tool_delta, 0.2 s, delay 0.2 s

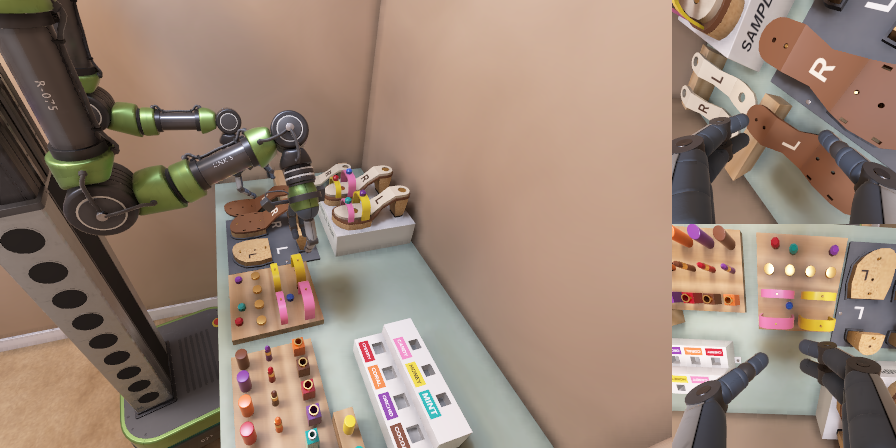R -48 493 527, 0 100 0, -42 0 91, 32, tips 0 -25 146, 12 24 146, -12 24 146. L -228 613 925, 54 83 16, -59 51 -63, 74, tips 0 46 146, 12 -45 147, -12 -45 147. Base. Camera 1539, 3 64 77, 100 -5 0

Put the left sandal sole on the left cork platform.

R500500500500500500501t500499499i500500500m500501500 L467496502502502412501t500500500i500500500m500500500 B500500500
